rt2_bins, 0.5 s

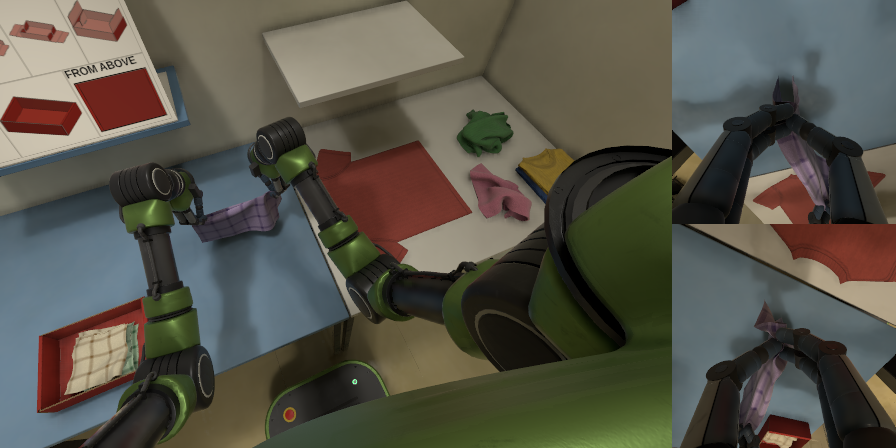R 618 -87 157, -1 -1 -100, -89 -45 1, 0, tips 0 -11 144, 12 0 145, -12 0 145. L 616 116 156, 0 0 -100, 90 -44 0, 0, tips 0 11 143, 12 1 145, -12 2 144. Base. Camera 96 -27 842, 46 -21 -86, -41 -91 0

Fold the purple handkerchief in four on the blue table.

0 118 128 110 128 128 130 255 128 128 128 128 128 128 128 128 128 118 128 110 128 128 128 254 128 128 128 128 128 128 128 128 128 128 128 128
